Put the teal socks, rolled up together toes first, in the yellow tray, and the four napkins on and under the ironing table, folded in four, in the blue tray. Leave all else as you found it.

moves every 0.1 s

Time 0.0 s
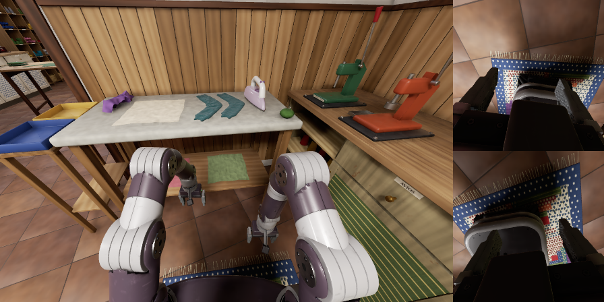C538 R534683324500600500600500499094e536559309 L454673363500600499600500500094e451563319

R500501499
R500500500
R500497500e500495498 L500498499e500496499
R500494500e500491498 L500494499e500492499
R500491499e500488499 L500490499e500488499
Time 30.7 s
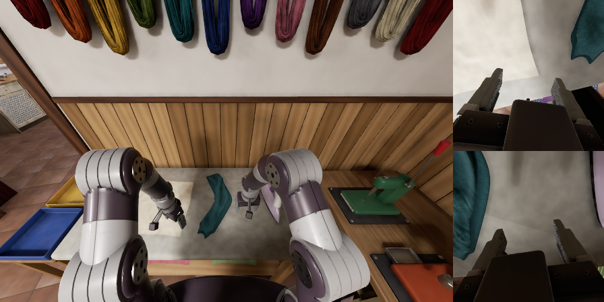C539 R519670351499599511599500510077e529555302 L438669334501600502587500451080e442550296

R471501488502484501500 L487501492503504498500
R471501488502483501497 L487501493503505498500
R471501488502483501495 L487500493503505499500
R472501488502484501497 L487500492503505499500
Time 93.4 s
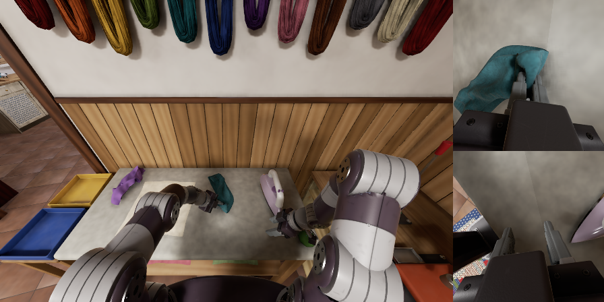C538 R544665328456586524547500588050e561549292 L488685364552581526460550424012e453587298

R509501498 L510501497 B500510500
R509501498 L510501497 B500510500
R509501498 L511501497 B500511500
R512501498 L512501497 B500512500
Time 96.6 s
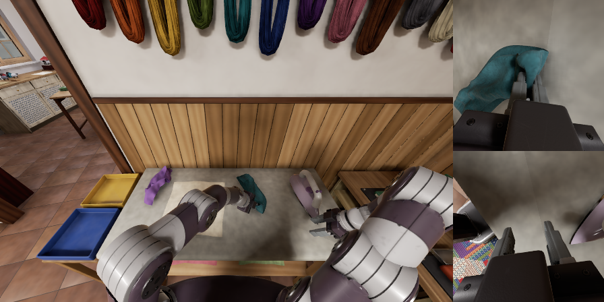C538 R590665327456586524547500588050e586556288 L534685363552581526460550424012e477590301

R502500498 L503501497 B501504500
R502500498
B500501500
R500501499
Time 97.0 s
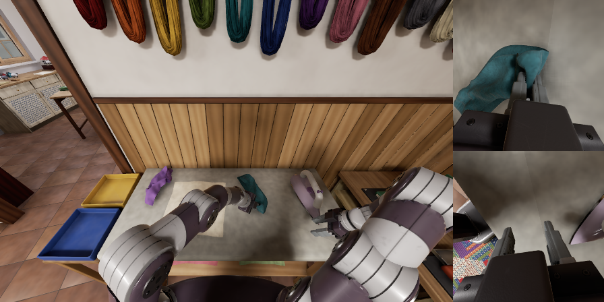C538 R591665327456586524547500588050e587556287 L535685363552581526460550423012e477591301

hold
L499501497
hold
hold
hold
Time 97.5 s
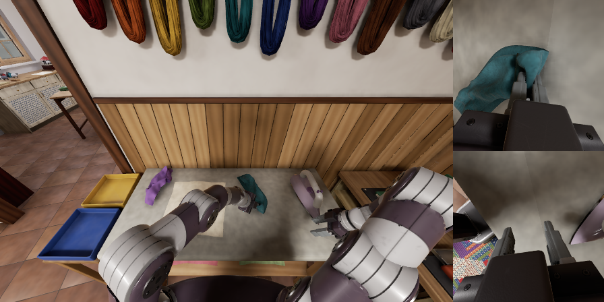C538 R591665327456587524547500588050e587556288 L535685363552581526460550424012e477591301

L499499489500497501500
L499498482501493501500
R498500498 L500497478501492501500
L500497478501492501500
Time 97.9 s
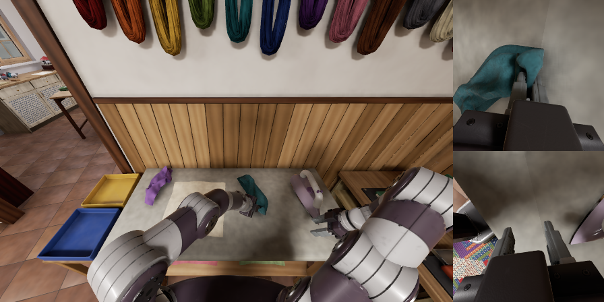C538 R591665327456586524547500588050e586556287 L535684358549582531465551421011e477588296

L500497478501491501500
L500499479501491502500
L500500479501491502500
L501500479501491501497
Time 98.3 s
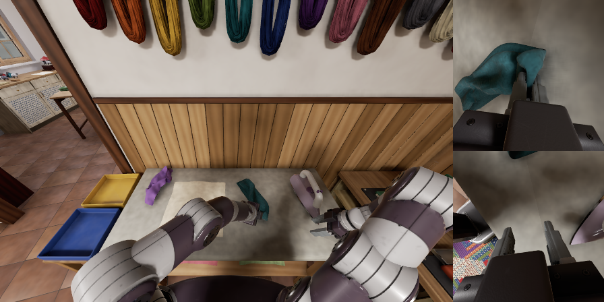C538 R591665327456587524547500588050e586556288 L536683351543582538474551418011e479584289

L500501479501492501500
L500501479500492502500
L500501479500495500500
L500501479499498498500
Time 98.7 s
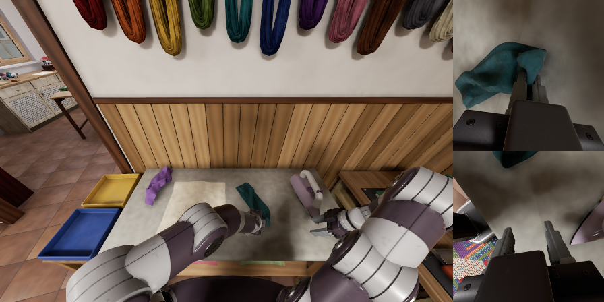C538 R591665327456587524547500588050e586556288 L537683343536583543483551416011e481582284

L499500479499500497500
L500500479498501497500
L500501480498501497500
L501501480498501497500
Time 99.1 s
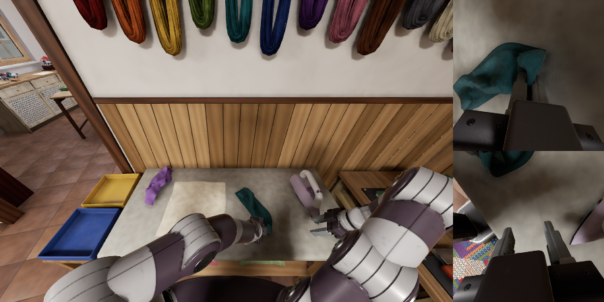C538 R591665327456586524547500588050e586556288 L537683333540582541485550415011e478583278

L501500481499501497500
L500500481499501496500
Re501506509 L499502478498502496500e503497504
L498505475497502497500e506495505
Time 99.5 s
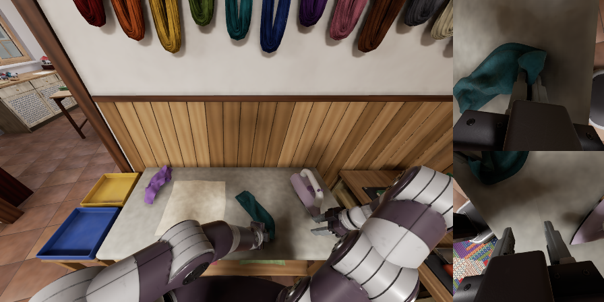C538 R591663327456586524547500588050e586555287 L537682326543581540486550414011e476581274

L506499481498502496500e505498505
L503503489e500507504
Le498508504
hold
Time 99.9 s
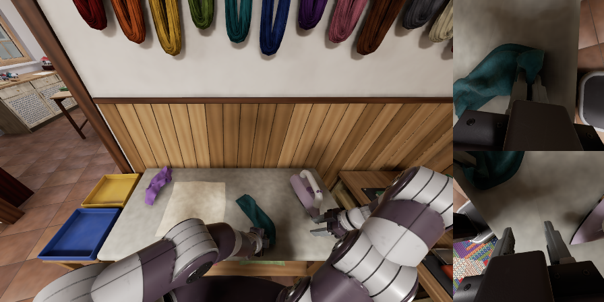C538 R591665327456586524547500588050e586556288 L538684322546580538486549414011e477580274

hold
L504497494497500498500
Re500506509 L502497495493499497500e501500510
Re500506508 L499497499491497498500e505495516
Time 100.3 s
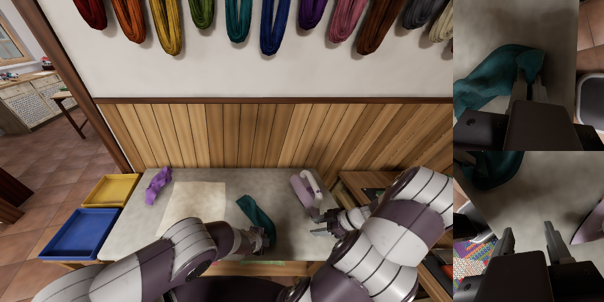C538 R591665328456586524547500588050e586556288 L538683322548581534487545411011e476580275

L500496498490497498500
L499496497488497498500
L500496497487497497500
R500501499 L500496498487497496500
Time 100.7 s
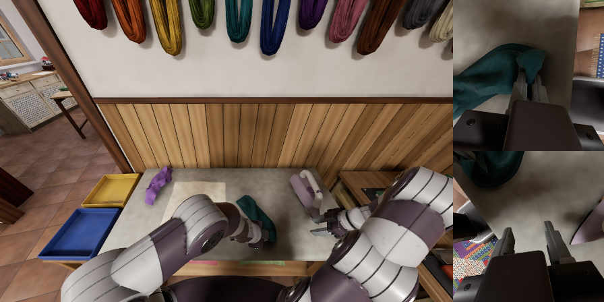C538 R591665327456587524547500588050e586556288 L538680323549584522493530405010e483571284

L499496500487497496500
L499497502487496497500
L499498503487496498500
L500497504488496499500
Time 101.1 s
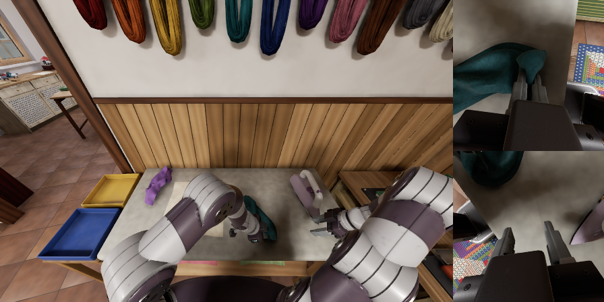C538 R591665327456587524547500588050e586556288 L538678325552585508499511401010e487566295

L500497504488495500500
L500497504488495500500
L500497504488495499500
L500497505488495499500
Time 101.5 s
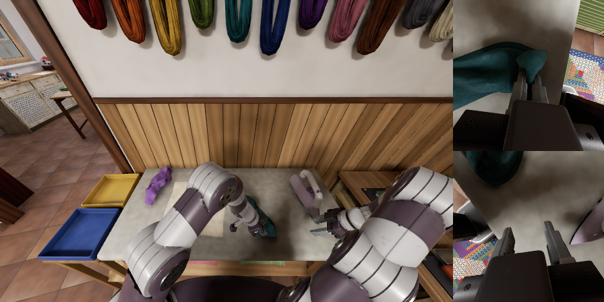C538 R591665327456587524547500588050e586556288 L538677327551586496506492400010e487565301

L500498506487496499500
L500499507487496500500
L499500507488496500500
L500500507488496500500
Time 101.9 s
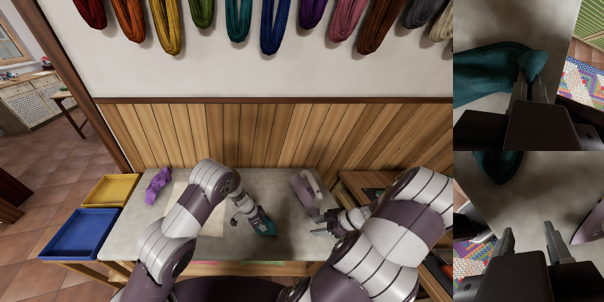C538 R591665327456587524547500588050e586556288 L539676331552584485511476404010e486568307

L500500507487496501500
L500500506487497501500
L499501506487497500500
L500502506487496499500
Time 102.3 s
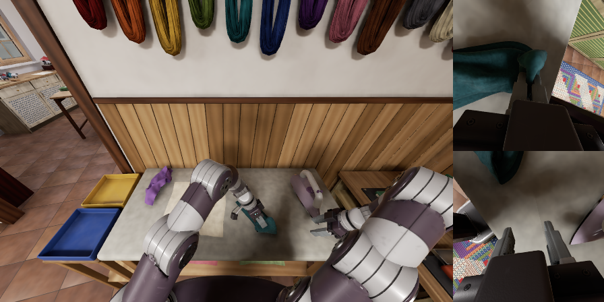C538 R591665327456587524547500588050e586556288 L539676335552580470517456412010e485574313

L500504506487496499500
L500505506488497499500
L499505506488497499500
L500506505487497499500
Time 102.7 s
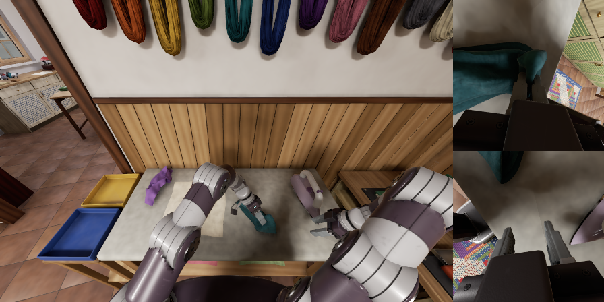C538 R591665327456587524547500588050e586556287 L539678338554573458521440423010e484583319

L500506506487498498500
L500506505488499498500
L500506505488500498500
L499505504488501497500
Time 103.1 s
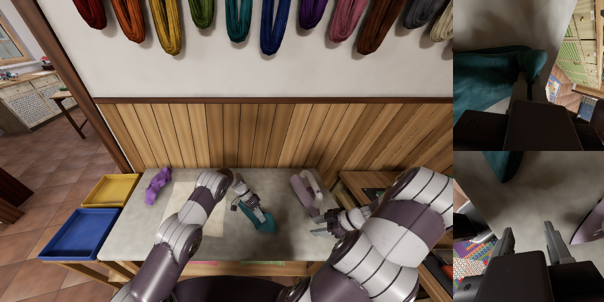C538 R591665327456587524547500588050e586556287 L540680342556563446520426436010e483596324

L498503501492501498500
L499501498497501499500
hold
hold
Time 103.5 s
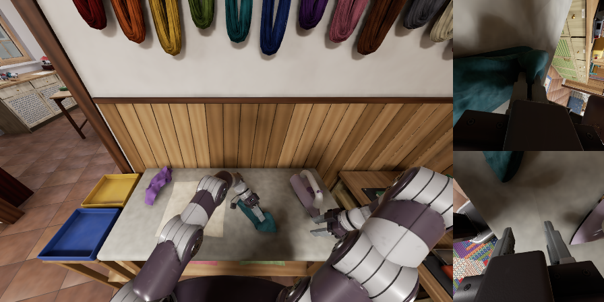C539 R591665327456587524547500588050e586556287 L540681342556558440518421441010e483603326

hold
hold
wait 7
L498499498503499500510
L498499498506499501521
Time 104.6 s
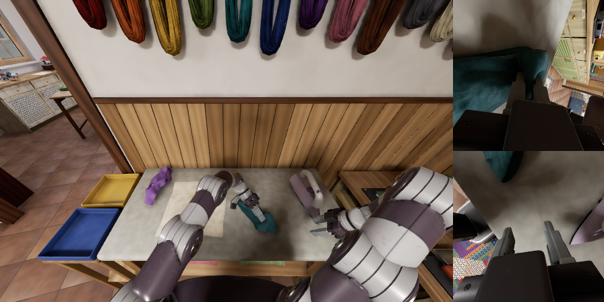C539 R591665327456587524547500588050e586556287 L540681343556559442518422440020e483602326

L499498499510500503500
L499498501514500504506
L498498501513500504500
L498499500511500504506
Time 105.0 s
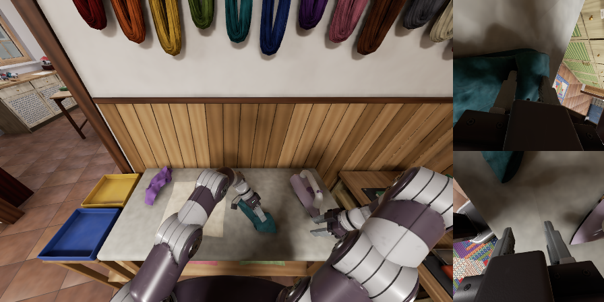C538 R591665327456586524547500588050e586556287 L540680344553570453522435428037e484592323

L498499500509500503500
L498498500509500502506
L498498500509500502500
L498498500509499502505
